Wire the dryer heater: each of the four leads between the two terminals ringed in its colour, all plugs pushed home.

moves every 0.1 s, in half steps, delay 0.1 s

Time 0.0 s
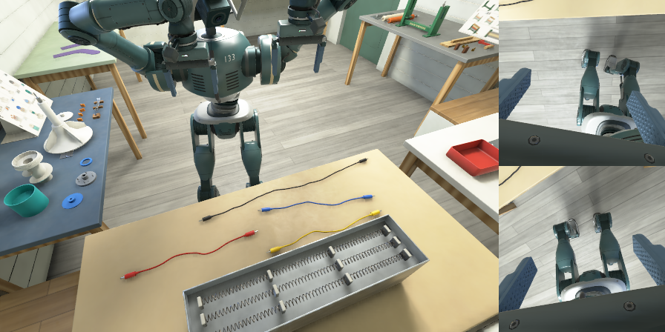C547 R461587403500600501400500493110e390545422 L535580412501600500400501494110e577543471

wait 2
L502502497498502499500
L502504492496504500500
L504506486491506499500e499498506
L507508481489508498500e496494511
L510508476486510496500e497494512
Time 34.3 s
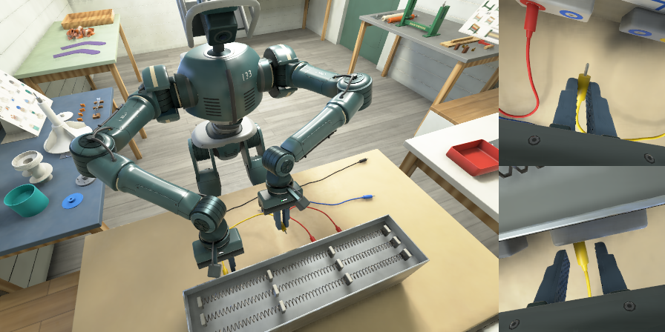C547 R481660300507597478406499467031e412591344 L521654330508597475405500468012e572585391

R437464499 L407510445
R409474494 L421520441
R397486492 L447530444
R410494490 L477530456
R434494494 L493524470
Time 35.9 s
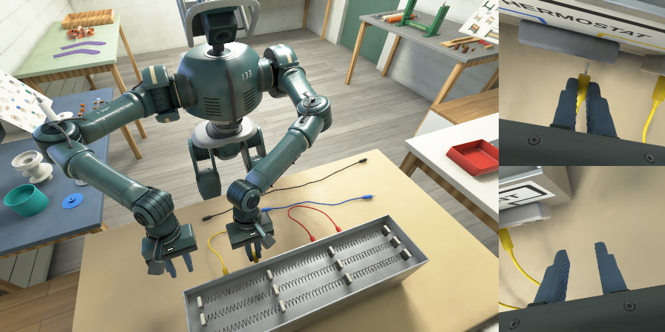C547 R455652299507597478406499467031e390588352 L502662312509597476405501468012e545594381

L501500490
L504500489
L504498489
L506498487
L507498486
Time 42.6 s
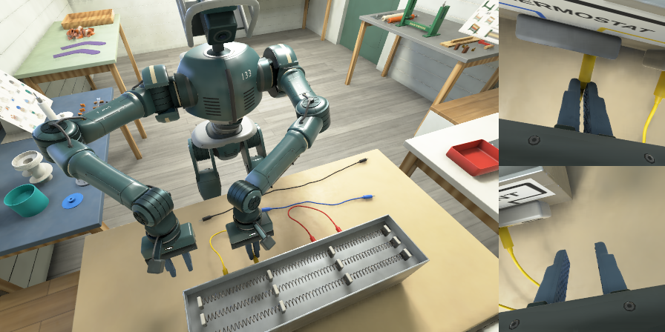C547 R455652300507597478406499467031e389588352 L501663313508597479405501468006e545595381

L512496485
L504498495
L502500501
L499502504
hold
hold
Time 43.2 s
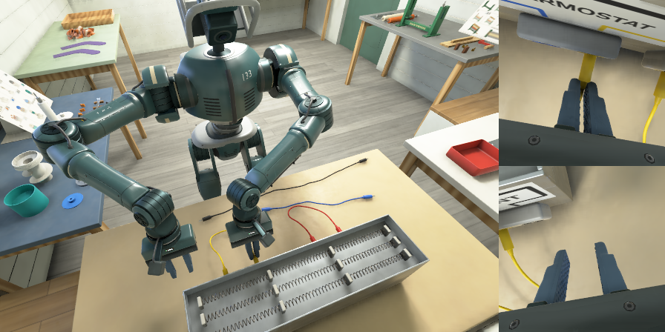C547 R455652299507597478406499467031e390588352 L501663313509596475406500467006e546594381

L499500504502500501516
hold
L499500502
hold
R502500501500502500505 L500498500500500500508
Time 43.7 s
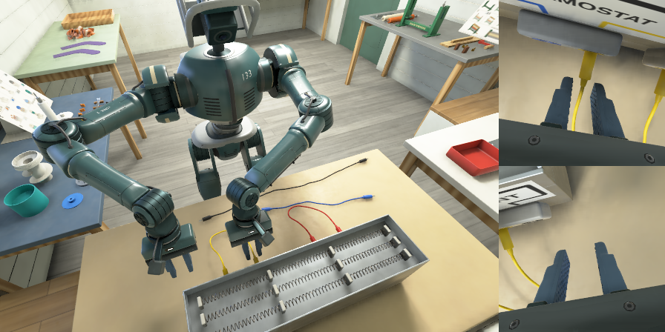C547 R455652299507597478406499467031e390588352 L501663313509596475406500467022e546594381

R508500509500512500500 L499486504
R517500518498522499500 L503474510500498500506
R528500531498536499500 L528466524500488500500
R535502540498548499500 L557468537500476500500
R540502543500552500500 L586478546500464500500
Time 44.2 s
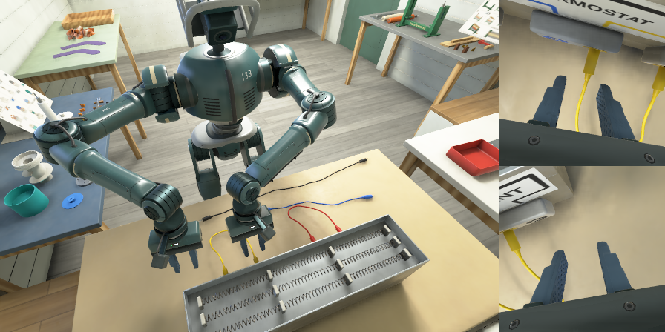C547 R458652303503597477402499482036e392587351 L503658316510596476407501464036e549591382

R539502545500554500500e543486485 L603490552500458500500
R538502543498554499500e545486486 L608494554500456500500
R539502545498554499500e547488487 L611496557502454501500
R539504545501554498500e549494487 L608496556502454501500
R541504546501554498500 L608498556502454501500
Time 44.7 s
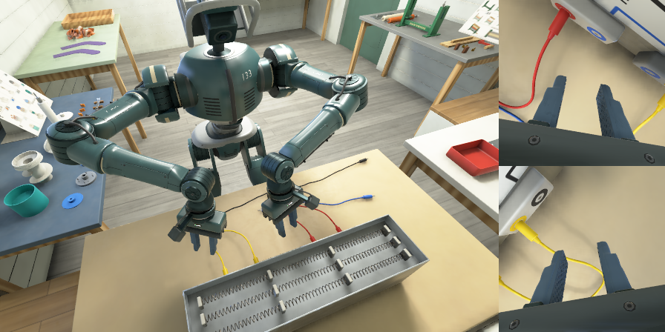C547 R469653314492597476405499530036e403584347 L529655329518596480426500433036e571584391

R541504546498554499500 L608498556500454500500e569486558
R547506548498554499500 L610500557500454500500e566490561
R562508559500548500500 L608502556500460500500e561494563
R579510572500544500500 L609506559502464501500
R587510579500542500500 L606508560502466501500
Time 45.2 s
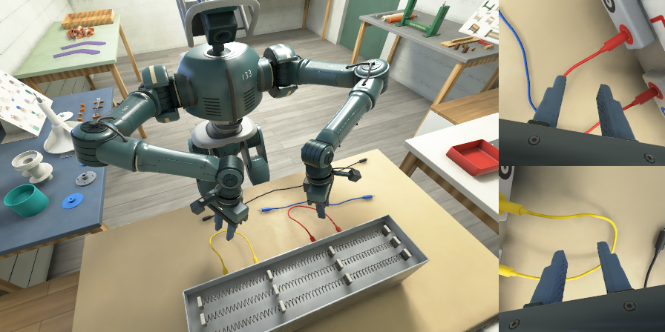C547 R481654327481596481429500570036e419584344 L557654344524596489459499409036e590582407

R589512579502542501500 L604512559503468499500
R590512577502540501500 L603514558501468498500
R590514575500540500500 L604516559501468498500
R583518571500542500500 L603518558500468500500
R570524562501544498500 L594522551500466500500e524510559
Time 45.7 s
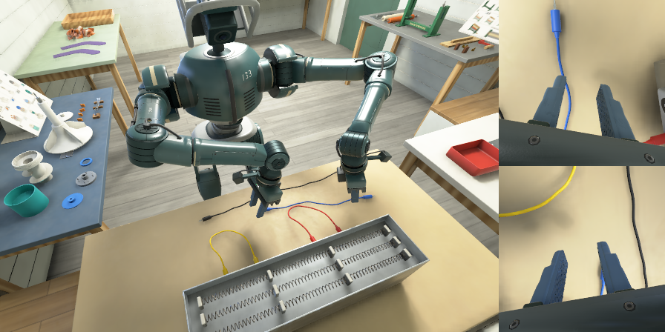C547 R505657347475596489459499591036e446587347 L585658360526596497488500401036e603585427

R539528539501538498500 L564530535502468501500e512508532
R510528514501528498500 L529530514501474498500
R496520501500516500500 L508522503501486498500
R496508499500506500500
hold
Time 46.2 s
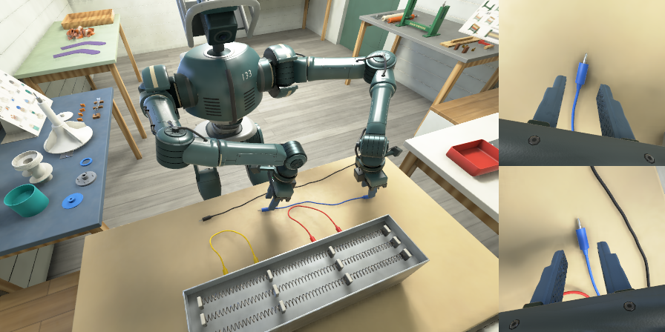C547 R514664356473596497488499599036e457593350 L599664368526596503512500401036e606588434

hold
R496510499500500500490 L502510501500500500490
R494522500 L506522502
R490534499 L510536501
R488540498e494510498 L510542501
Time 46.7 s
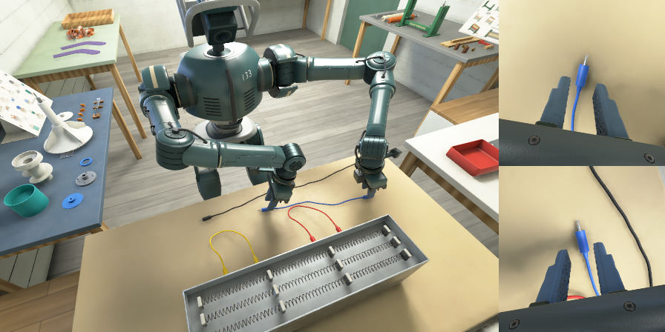C547 R513666356473596497488499599025e456594350 L599666368526596504512500401026e606589434

R490536499501500498500e496510499 L508536501e500514494
R494522500e497512497 L506522500
R496512501e498506499 L504510499
R498510499e500506500 L502510501e500506500
R500504500 L502506501
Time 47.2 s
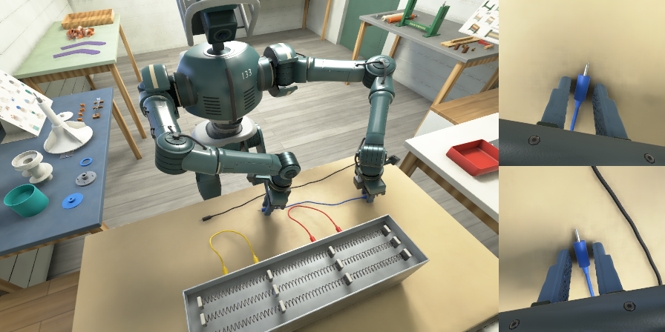C547 R511673356474596497488499599025e455596349 L601674368526596503512500401026e606592432

R500504500500500500475 L502504501502500501474
hold
hold
hold
hold
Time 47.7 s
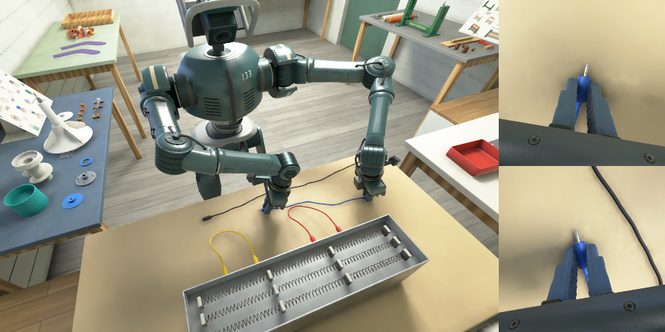C547 R511673356474596497488500599012e455597349 L602674368526596504512501401012e606592432

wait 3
R502490501 L497490503
R504476506500496500500 L491476508500504500500
R497466520500478500500 L481466519498516499500
R488466530498460499500 L469464529499530497500
R489466509498448499500 L458464513499538497500
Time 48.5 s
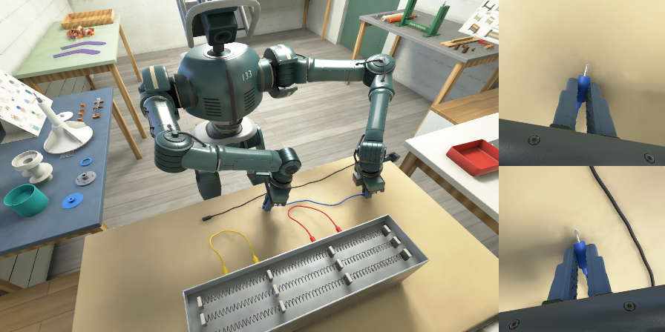C547 R511669358474596496482499598012e455594349 L600670370526596502507500400011e607590435

R493464477500444500500 L451464488500542500500
R497462453500444500500 L444462466502544501500
R498462444500444500500 L440462460502542501500
R499464441500444500500 L440462458500542500500e483474463
R499470441498444499500 L440468458500542500500
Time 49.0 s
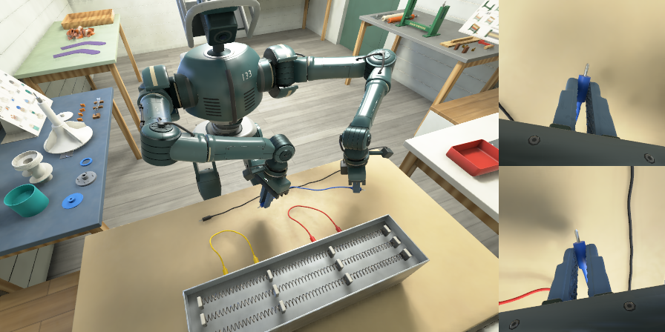C547 R509660352480597484437500578012e449587348 L587660366526596492470500405011e606586434

R499478442498444499500 L442474459500542500500
R500484445497444501500 L443480462499542502500
R499492447499444502500 L447486463499542502500
R499498447500444500500 L447492463500542500500
R499504447500444500500 L447496463500542500500
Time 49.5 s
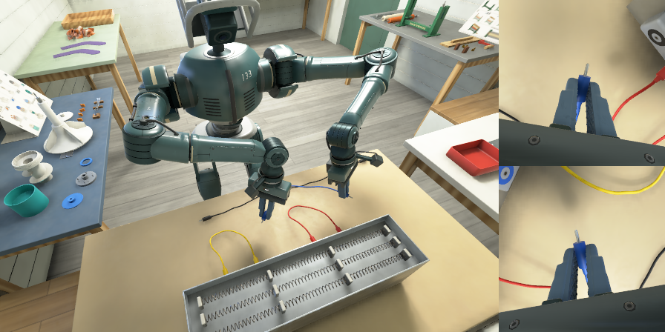C547 R509654337490596476407500538012e442585346 L572654356521596483436500423011e602582425

R499506449498444499500 L449498463498542499500
R500510451498442499500 L448500465498542499500
R500512451498444499500 L450502466500542500500e479496468
R502518450499452502500 L457502466500536500500
R505522453499464502500 L469502468500528500500
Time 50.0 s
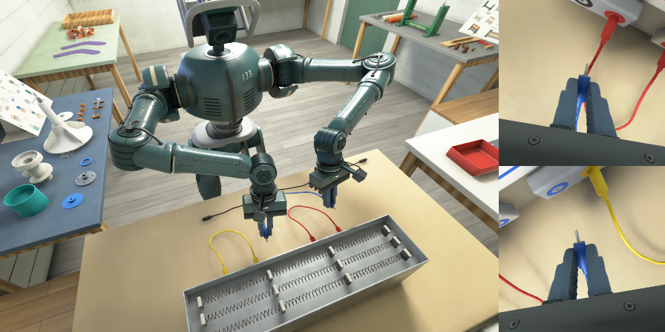C547 R509656324504596474401501487012e434588344 L558653347513596476412500453011e597582416

R509524463499476502500 L481506476500518500500
R509520474499486502500 L491506484500510500500
R506512487 L496502492500506500500
R502504494500498500500
hold
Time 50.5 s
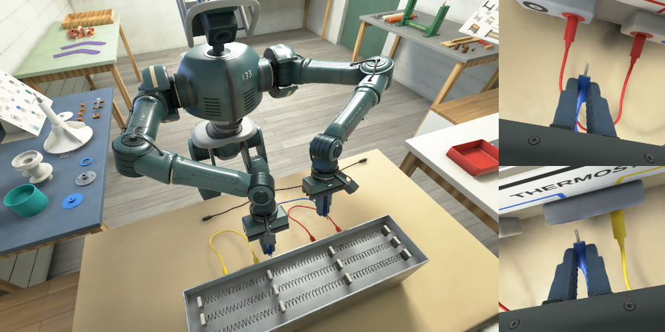C547 R511661315507597475405499468012e435592344 L553654341509596475405501467011e594582412

hold
hold
R501498496
R503498492
R506500489
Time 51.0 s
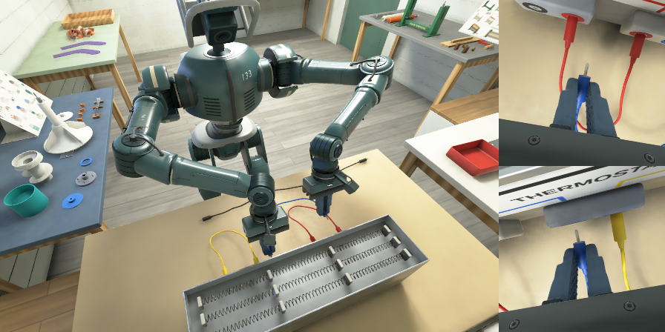C547 R511661314508597475405499468012e435592344 L553654341509596475405500468011e594582412

R505502491500498500500
R503500491
R503500491
R504500489
R505500487
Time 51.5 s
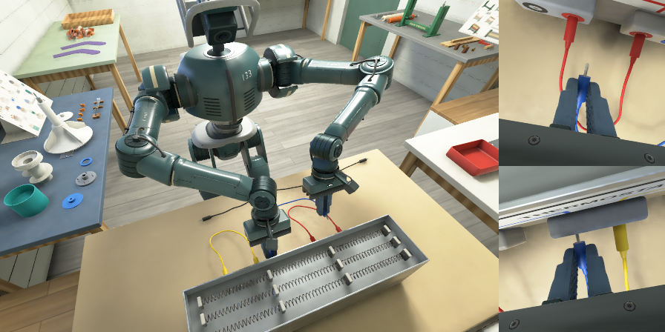C547 R512661312508597476406499467012e436593344 L553654341509596475405501467011e594582412

R505500485
R505500485 L501502498
R506500483
R507500479
R508500477
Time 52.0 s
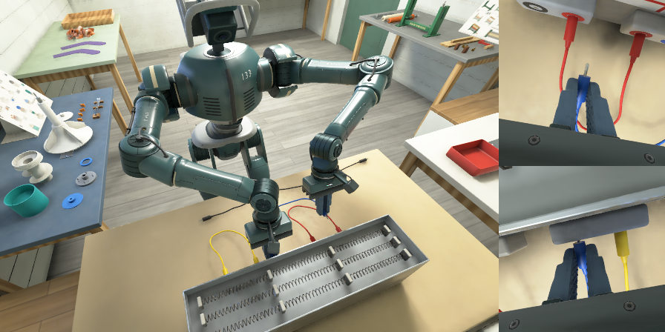C547 R512661311507597477406499467012e438593344 L553654341509596474405501467011e594583412

R508500475
R508500477
hold
hold
hold
R503500491
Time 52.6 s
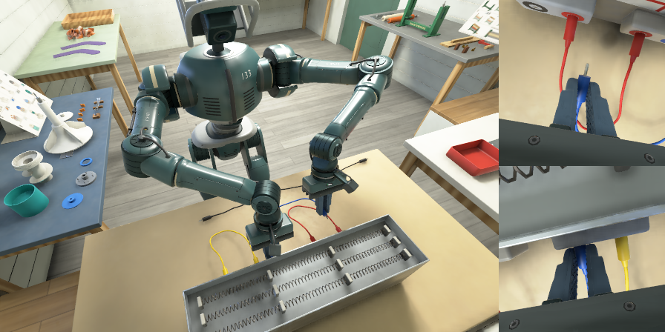C547 R512661310507597478406499467012e439594344 L553654341509596474405501467011e594583412

R501500498
R499500502
R499500504498500499500
hold
hold
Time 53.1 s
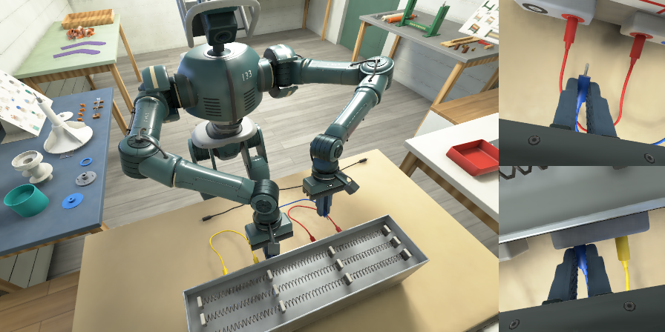C547 R512661310508597476406499467012e438593344 L553654341509596475405500467011e594583412

R500500500
hold
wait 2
R499500502500500500511
hold
hold
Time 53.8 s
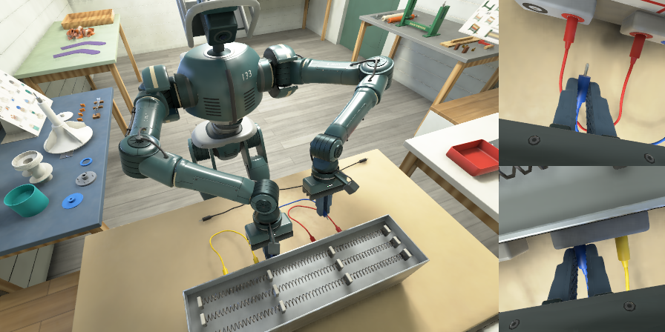C547 R512661310508597476406499467013e438593344 L553654341509596475405500467011e594583412

hold
R499494502500500500508 L491500495
R498482506 L472502484
R485470507 L445504470
R458466505 L416506454
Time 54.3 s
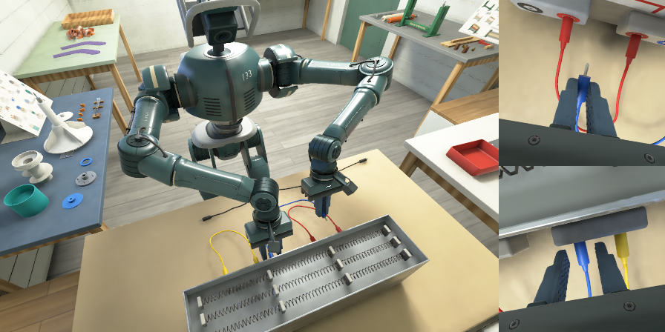C547 R512660311508597476406499467031e437592344 L551654340509596475405500467011e592583410

R426468500 L407512445
R403478494 L427524443
R400486491 L456532449499500502500
R418494491 L481530462
R445496494 L495522477
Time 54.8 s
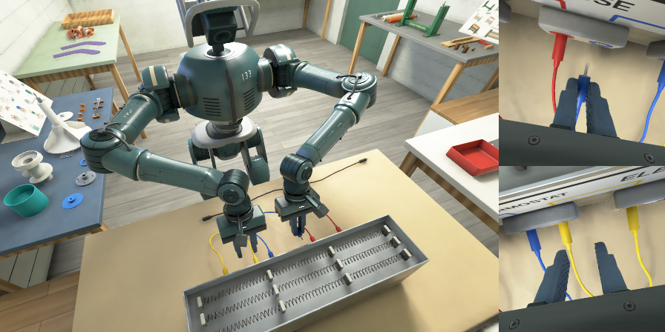C547 R493653310508597475406500467031e418588344 L532659327509596475405501467011e576587394

R473498497 L501510490
hold
hold
hold
L500500500
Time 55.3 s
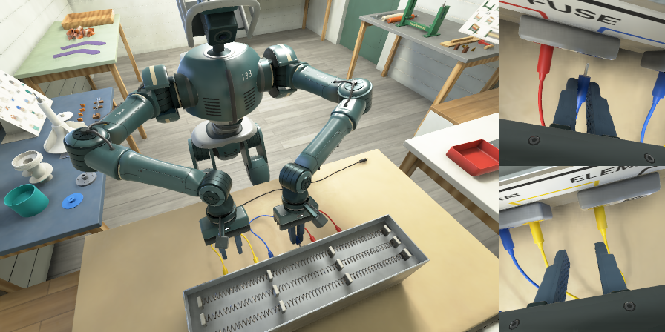C547 R486652310508597476406499467031e411588345 L532662323509596475405500467011e574589392

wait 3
L501500498
L502500494
L503500491
L503500491
L503500491
L503500491
